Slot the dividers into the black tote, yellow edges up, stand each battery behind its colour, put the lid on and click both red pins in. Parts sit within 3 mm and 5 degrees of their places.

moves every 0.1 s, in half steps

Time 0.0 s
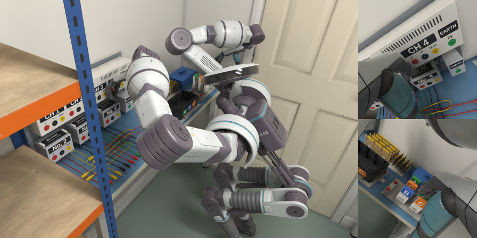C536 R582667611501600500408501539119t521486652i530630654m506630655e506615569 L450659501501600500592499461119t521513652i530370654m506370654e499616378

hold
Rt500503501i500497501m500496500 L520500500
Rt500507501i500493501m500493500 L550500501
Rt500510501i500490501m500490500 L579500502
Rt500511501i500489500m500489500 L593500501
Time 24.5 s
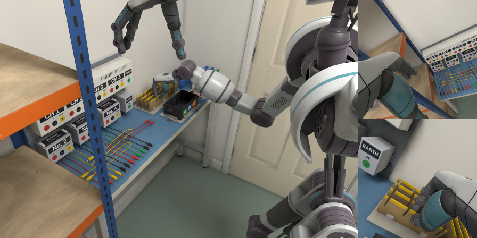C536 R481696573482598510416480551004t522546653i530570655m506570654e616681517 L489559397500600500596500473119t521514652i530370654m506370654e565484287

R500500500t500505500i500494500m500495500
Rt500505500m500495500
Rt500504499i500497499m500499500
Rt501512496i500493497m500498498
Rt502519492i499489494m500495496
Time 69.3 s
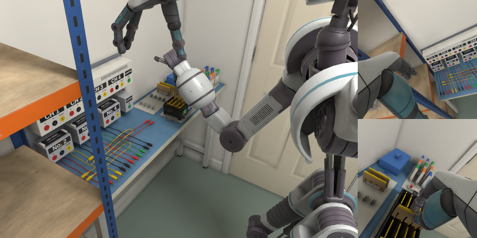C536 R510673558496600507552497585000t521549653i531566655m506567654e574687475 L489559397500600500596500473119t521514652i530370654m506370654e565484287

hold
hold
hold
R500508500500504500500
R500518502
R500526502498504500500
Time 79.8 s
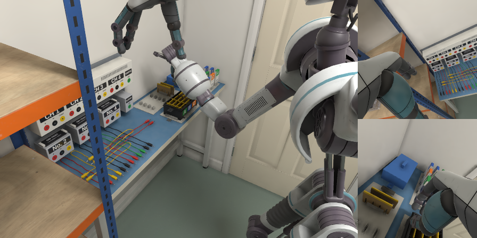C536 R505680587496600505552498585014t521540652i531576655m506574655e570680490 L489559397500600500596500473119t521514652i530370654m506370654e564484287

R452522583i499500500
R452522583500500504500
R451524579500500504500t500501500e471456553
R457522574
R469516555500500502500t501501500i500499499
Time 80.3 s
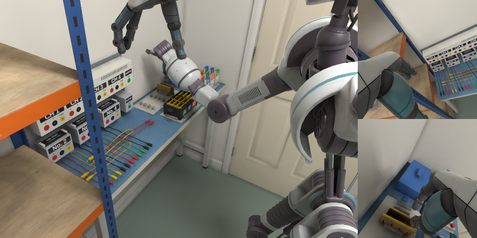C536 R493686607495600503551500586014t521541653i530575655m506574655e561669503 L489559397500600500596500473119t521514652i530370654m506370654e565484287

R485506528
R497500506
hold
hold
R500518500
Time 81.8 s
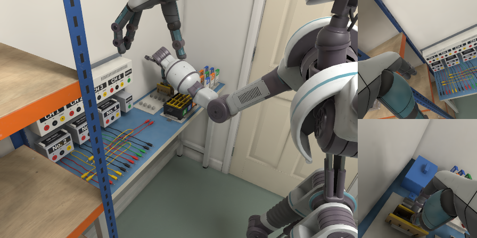C536 R491695608494600503551500586002t522545654i530567655m505567655e561669503 L489559397500600500596500473119t521514652i530370654m506370654e564484287

Rt500508497i499497498m500496498
Rt501517495i499493497m501494498
Rt502522491i499489495m501492496
R500496498t502521492
R500480498
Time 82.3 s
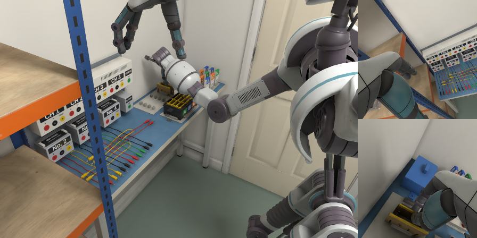C536 R492695607494600503551500586000t522548652i529566654m506567655e561669503 L489559397500600500596500473119t521514652i530370654m506370654e564484287

R498460498t502519493m500491496
R498434500
R502418496500500500500
R512410483
R525422463
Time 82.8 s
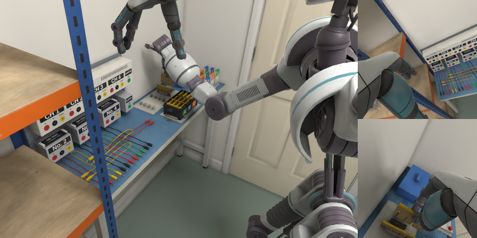C536 R493676605494600504551500586000t522548653i529567654m505565654e558666505 L489559397501600500596499473119t521514652i530370654m506370654e565484287

R538454440502500498500
R549484421
R554504412e545556449
R556506412500502498500
R556510412502502496500
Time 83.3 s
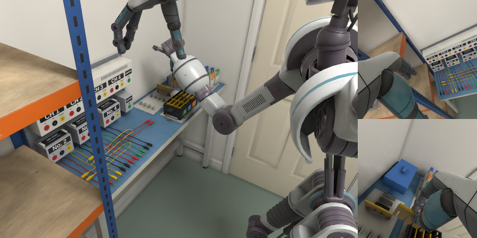C536 R506673585494600506552498585000t522548653i529567654m505565654e567677494 L489559397501600500596499473119t521514652i530370654m506370654e564484287

R556510412
R550510419
R544508431500500496500
R526506459
R511504485
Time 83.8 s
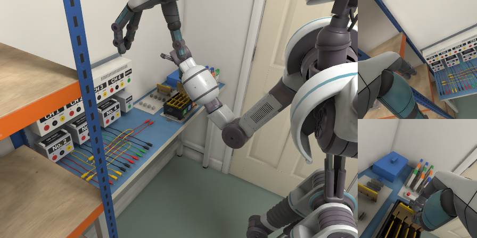C536 R517674569496600508552496585000t522548653i529567654m505565654e578687481 L489559397500600500596500473119t521514652i530370654m506370654e564484287

hold
hold
hold
hold
R500508498500494500500
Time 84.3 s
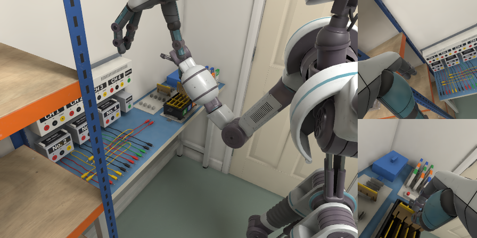C536 R517674569496600507552496585000t522548653i529567654m505565654e577687481 L489559397500600500596500473119t521514652i530370654m506370654e564484287

R500516498500486500500
R500524498e526512496
R500528500
R500536500
R500546500
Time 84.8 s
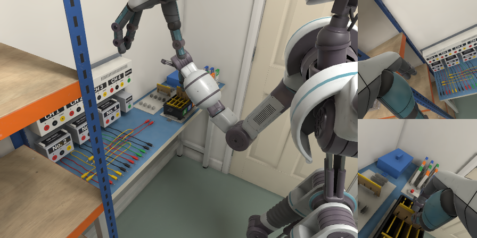C536 R517682569496600507547496588000t522548653i529567654m505565654e582689480 L489559397500600500596500473119t521514652i530370654m506370654e565484287

R500550500
R500548500500498502500
R500532500
R500512500500500500500
Rt501519493
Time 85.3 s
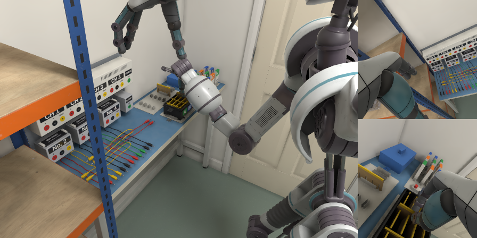C536 R517690569496600507546496589000t522548653i529567654m505565655e585691476 L489559397500600500596500473119t521514652i530370654m506370654e565484287

R500500500
hold
hold
Rt500510497i500494498m501496498
Rt501500500i500499500m500499500
Rt500499500i500501500m500501500
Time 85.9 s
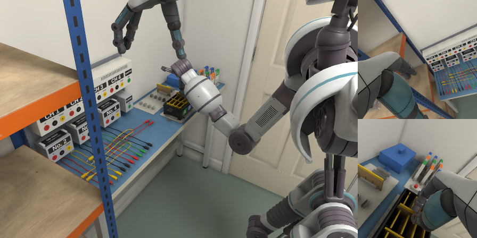C536 R517690569496600507546496589000t521548653i529567654m505566655e585691476 L489559397500600500596500473119t521514652i530370654m506370654e565484287

hold
Rt500500499i500501500m500501500
Rt500500499i500501500m500501500
Rt500498500i500503500m500503500
Rt500498500
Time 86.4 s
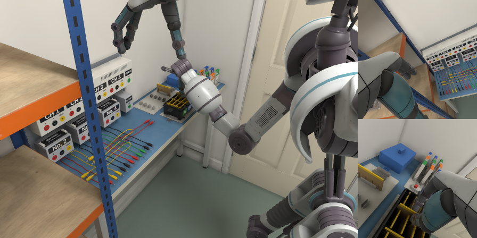C536 R517690569496600507546496589003t522546652i529569654m505568655e585691476 L489559397500600500596500473119t521514652i530370654m506370654e564484287

hold
Rm500503499
R500492500
R500478500t500500501m501502500
R493462509t500498501i500503501m501503501
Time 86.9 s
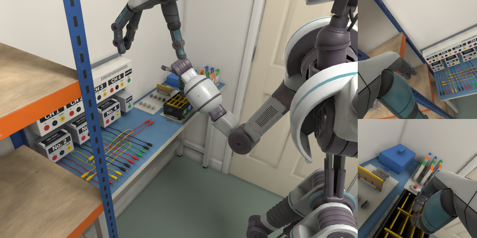C536 R517688569496600507546496588008t521544653i529571654m505572654e585691477 L489559397500600500596500473119t521514652i530370654m506370654e564484287

R482448522e467478537
R464456544498502500500m500502500e455470551
R448484565498504502500t500499500e447462553
R437510578498504502500
R434516583498504502500
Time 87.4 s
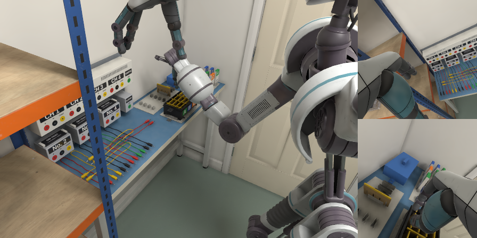C536 R506681581495600505548498588012t521542653i529574655m506574655e573682488 L489559397500600500596500473119t521514652i530370654m506370654e565484287

R434516583498504502500
R435516581498504502500
R437516576500504504500
R443514572500504504500
R459512552
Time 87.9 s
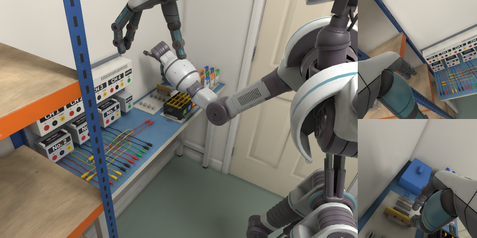C536 R490685601495600503552500586012t521542653i529574655m506574655e559668501 L489559397500600500596500473119t521514652i530370654m506370654e565484287

R480506526
hold
hold
hold
R498516496
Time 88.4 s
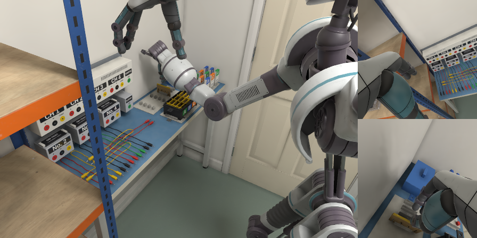C536 R487686604494600503552500586012t521542653i529574655m506574655e557666503 L489559397500600500596500473119t521514652i530370654m506370654e565484287

R493536495
R496548496
R498544498t500502500i500497500m500498500
R500526498t500506500i500493500m500495500
R500510496m500495500
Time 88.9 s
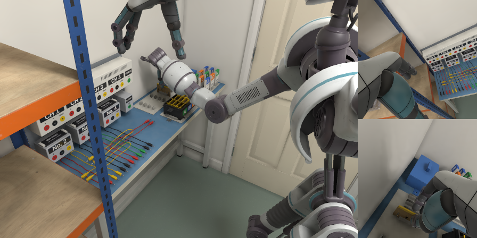C536 R486695603494600503552500586008t521544653i529572655m506573655e558668501 L489559397500600500596500473119t521514652i530370654m506370654e564484287

R498500496t500505500i500493499m500495500
R498500496t500505500m500495500
Rt500501499m500499500
Rt501509497i500493498m500498499
Rt502517493i500488495m501496497
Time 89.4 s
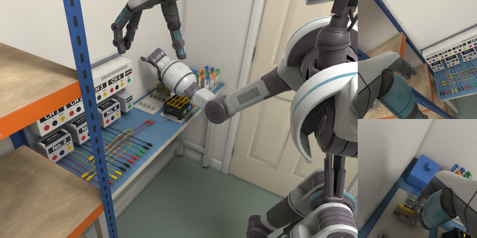C536 R486695603494600504552500586000t521547653i529567655m506568655e558668501 L489559397500600500596500473119t521514652i530370654m506370654e564484287

Rt502522492i500485494m501494497
hold
Rm500494497
R498496498
R498476498i498485494
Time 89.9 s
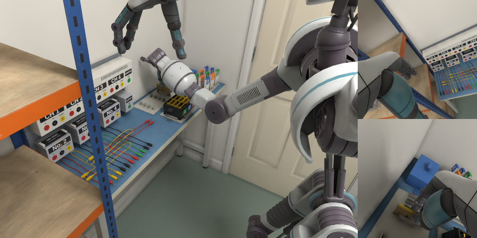C536 R486695603494600504552500586000t522549653i531566655m506567654e558668501 L489559397500600500596500473119t521514652i530370654m506370654e564484287

R500452500
R502420500e491484515
R508404495
R534412479
R561436462502500498500
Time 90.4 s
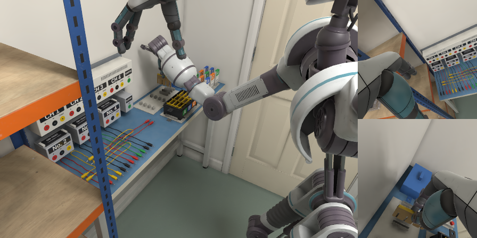C536 R488676601493600504552500586000t521549653i530566655m506567654e557666502 L489559397500600500596500473119t521514652i530370654m506370654e565484287

R585470448
R595494443502500498500
R600508438502502498500
R598510438e575558461
R593510443502502496500
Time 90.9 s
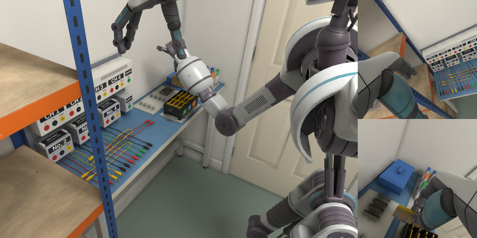C536 R512673587494600507552497585000t521549653i530566655m506567654e573681493 L489559397501600500596499473119t521514652i530370654m506370654e564484287

R580510452
R547508471
R517504490
R502502500
hold
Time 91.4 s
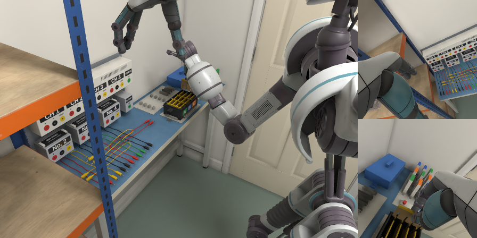C536 R523674581495600507553496585000t521549653i530566655m506567654e581686488 L489559397500600500596500473119t521514652i530370654m506370654e565484287

hold
hold
R502510500498502502500
R502520500496504504500
R502526500
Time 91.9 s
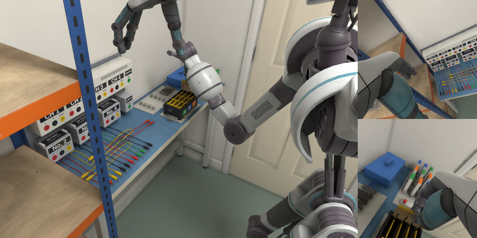C536 R524676581494600506554498584000t521549653i530566655m506567654e581686487 L489559397500600500596500473119t521514652i530370654m506370654e565484287

R500528500500500502500
R500536500
R500544500
R500548500
R500548500
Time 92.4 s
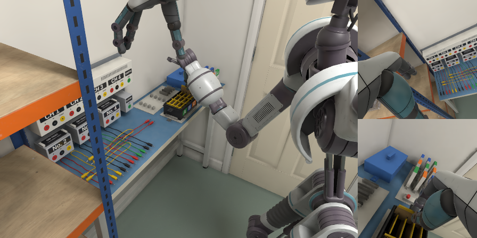C536 R524686581493600506554499584000t521549653i530566655m506567654e584689483 L489559397500600500596500473119t521514652i530370654m506370654e565484287

R500530500e513508493
R500510500e508502501
hold
hold
hold
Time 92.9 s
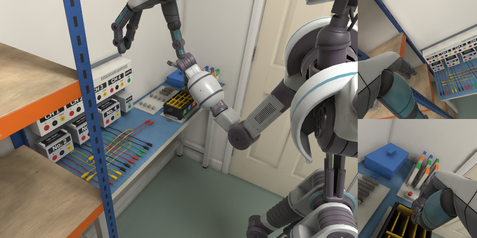C536 R524690581493600506554499584000t521549653i530566655m506567654e586690482 L489559397500600500596500473119t521514652i530370654m506370654e565484287

hold
R500500500t502512496i500491497m500497499
Rt500502500i500498500m500499500
Rt500499500i500501500m500501500
hold
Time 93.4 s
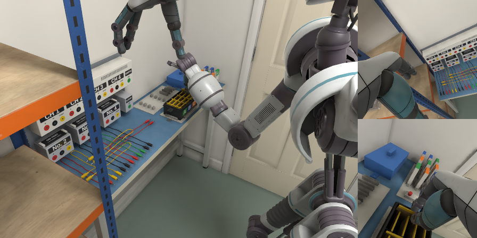C536 R524690581493600506554499584001t521547654i530567655m506569655e586690482 L489559397500600500596500473119t521514652i530370654m506370654e564484287

Rt500500499i500501499m500501499
Rt500499500m500501500
Rt500497500i500503500m500504500
Rt500497500i500504500m500503500
Ri500503500m500502500
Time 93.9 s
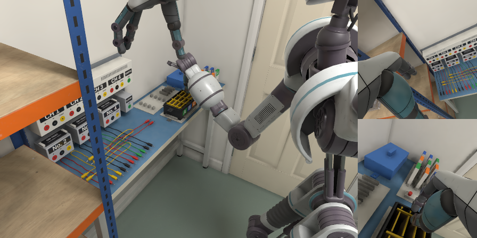C536 R524690581493600506554499584007t521544653i530571655m506572654e586690482 L489559397500600500596500473119t521514652i530370654m506370654e564484287

Ri500502500
R500494500
R500480500
R502462504500498500500t500497500i500503500m500503500
R512444517502488498500t500494500i500506500m500506500
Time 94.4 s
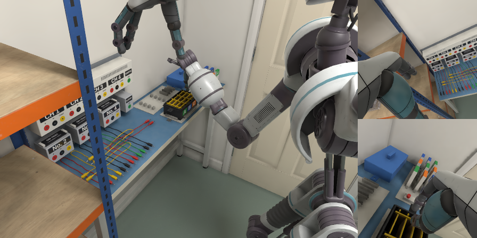C536 R524685581493600506553498585011t521542653i530573655m506573654e584689483 L489559397500600500596500473119t521514652i530370654m506370654e565484287

R523442530502478496500t500493500i500507500m500507500
R534462543504470496500
R539484548504464496500
R539494550504462496500e568506540
R539494550504462496500e570504541
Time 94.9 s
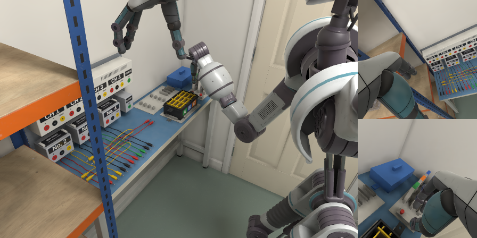C536 R533677593496600507526494596023t521536653i530579655m506579654e595689494 L489559397500600500596500473119t521514652i530370654m506370654e564484287

R539494552506464495500
R539496552506462495500
R539494552506462495500
R541496550504462498500
R539496550504462498500
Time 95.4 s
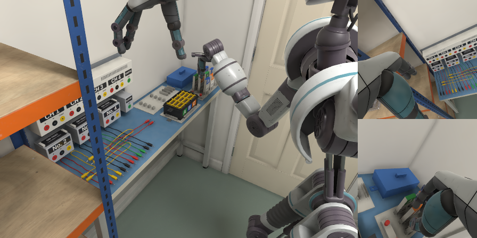C536 R543676607497599510492490599023t521536653i530579655m506580654e611688505 L489559397500600500596500473119t521514652i530370654m506370654e564484287

R541496552506462495500
R541494552506464495500
R539494552504464496500
R539496550504462496500
R539496552504462496500
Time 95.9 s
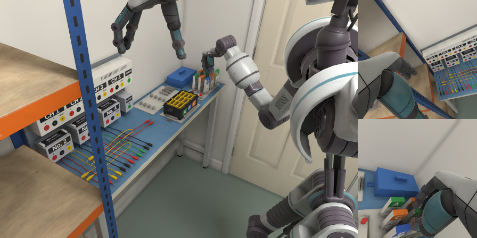C536 R552675619498599513462488592023t521536653i530579655m506580654e628683515 L489559397500600500596500473119t521514652i530370654m506370654e565484287

R541496552504462498500
R541494552504462498500
R541496552506464495500
R539496552506464495500
R539496550504462496500
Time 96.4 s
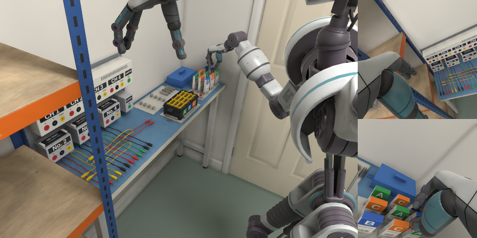C536 R564674634498599516431487571023t521536653i530579655m506580654e642674526 L489559397500600500596500473119t521514652i530370654m506370654e564484287

R539496550504462496500
R539496550504464496500
R532496543504472498500
R518496524502484500500
hold
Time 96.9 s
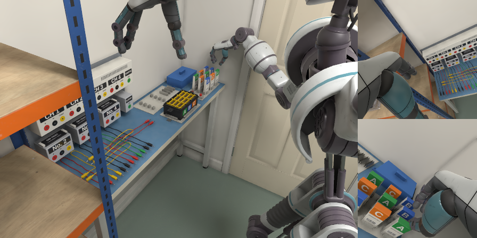C536 R571673644496598518415487552023t521536653i530579655m506580654e649665535 L489559397500600500596500473119t521514652i530370654m506370654e564484287

hold
hold
hold
hold
R500504500
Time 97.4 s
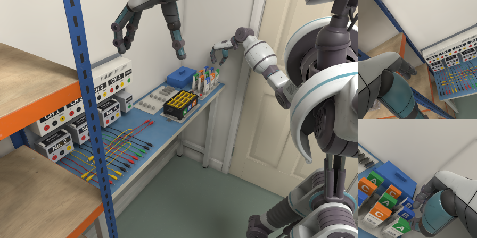C536 R571673644496598518415487552023t521536653i530579655m506580654e649665535 L489559397500600500596500473119t521514652i530370654m506370654e564484287

R500502500500500498500
hold
hold
hold
R502518500
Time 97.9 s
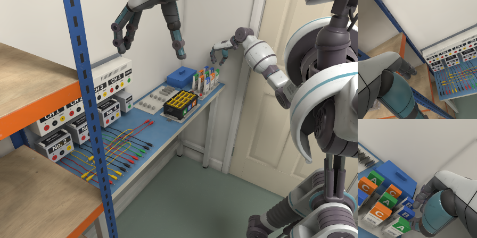C536 R571673644497598518415488552023t521536653i530579655m506580654e649665535 L489559397500600500596500473119t521514652i530370654m506370654e564484287

R504534500
R506544499498500502500
R506542499
R504544500
R502544500t500502500i500497500m500499500
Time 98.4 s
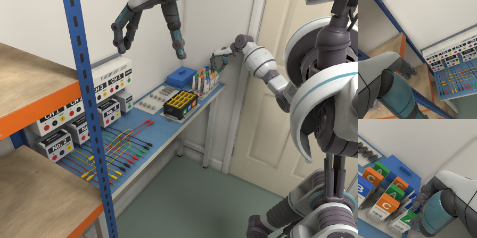C536 R572685644496598517415487552023t521536653i530579655m506580654e650668531 L489559397500600500596500473119t521514652i530370654m506370654e564484287

R498530500t500505500i500494500m500495500
R496510502i500494500
Rt500504500i500494499m500495500
Rt500499500i500493499m500495500
Rt501500500i500498500m501500500
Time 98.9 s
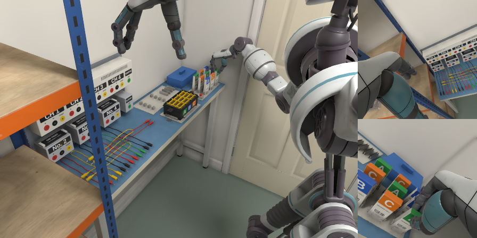C536 R572687644496598517415487552014t521538653i530572655m506573655e649669530 L489559397500600500596500473119t521514652i530370654m506370654e564484287

Rt501508498i500495499m500499499
Rt502518495i500492497m500498498
Rt502523492i499488495m500494497
R500496500t502521493
R500478500i499486495m501493498
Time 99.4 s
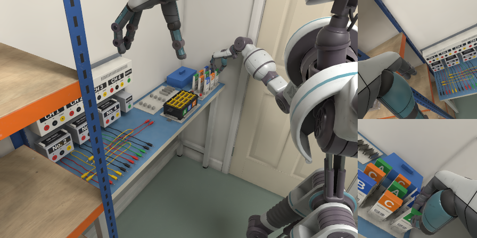C536 R572687644496598517415487552011t521542653i529572655m506574654e649669530 L489559397500600500596500473119t521514652i530370654m506370654e564484287

R500456500
R500426498
R500408498m500493497e499472530
R498394496e495468535
R493396489e495468535
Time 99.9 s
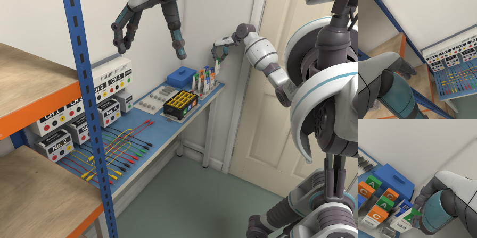C536 R571665644495598517416487552011t521542653i530572655m506574654e650663536 L489559397500600500596500473119t521514652i530370654m506370654e565484287

R476416464e496482520
R460444438e494500503
R448474419e492518485
R443492411e492526477
R441502407e489530473
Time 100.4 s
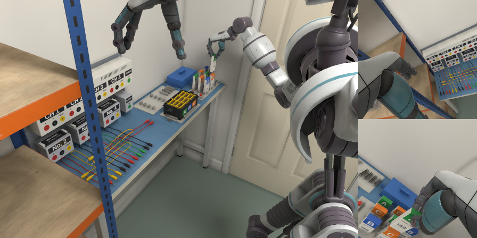C536 R560655626496598518416487552011t521542653i530572655m506573654e648664536 L489559397500600500596499473119t521514652i530370654m506370654e564484287

R441502407e485528473
R441504407
R441504407
R441504407
R441502407
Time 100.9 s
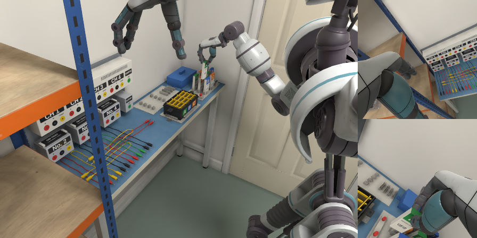C536 R545655601496598518416487552011t521542653i530572655m506573654e645671529 L489559397500600500596500473119t521514652i530370654m506370654e564484287

R441502407
R441502409e468520483
R441502409e464518483
R441504407e462518484
R441502407e462514486
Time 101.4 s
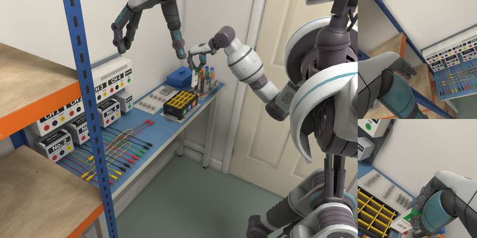C536 R529655577496598518416487552011t521542653i530572655m506573654e637676525 L489559397500600500596500473119t521514652i530370654m506370654e565484287

R441502407e456514486
R441502409e454514486
R443504409e450514485
R443502411
R448500421
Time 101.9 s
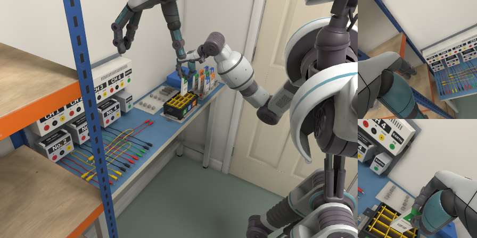C536 R514655553496598518416487552011t521542653i530572655m506573654e626680521 L489559397500600500596500473119t521514652i530370654m506370654e565484287

R467502451
hold
hold
hold
hold
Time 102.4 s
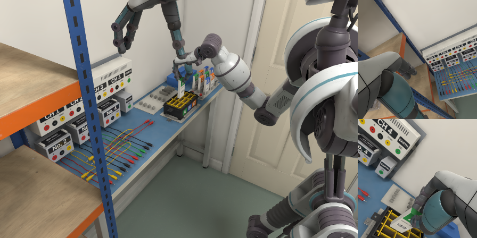C536 R512656549496598518416487552011t521542653i530572655m506573654e622681519 L489559397500600500596500473119t521514652i530370654m506370654e564485287

R498524500498504498500
R496548500
R498560500500504498500
R500558502
R500562500
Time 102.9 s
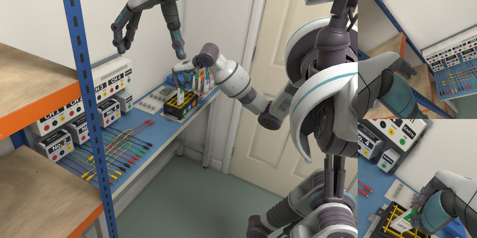C536 R511668549497598517417488554011t521542653i530572655m506573654e626683515 L489559397500600500596500473119t521514652i530370654m506370654e564485287

R500568500
R500570500
R500566500
R500548500
R500530500
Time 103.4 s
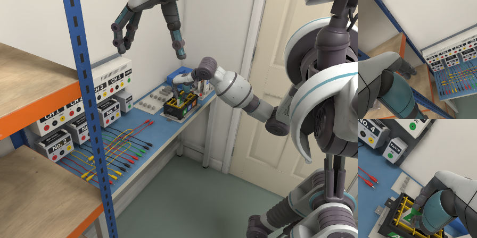C536 R511684549498598517417488554011t521542653i530572655m506573654e634687508 L489559397500600500596500473119t521514652i530370654m506370654e564485287

R500512500
hold
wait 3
R502498500
hold
hold
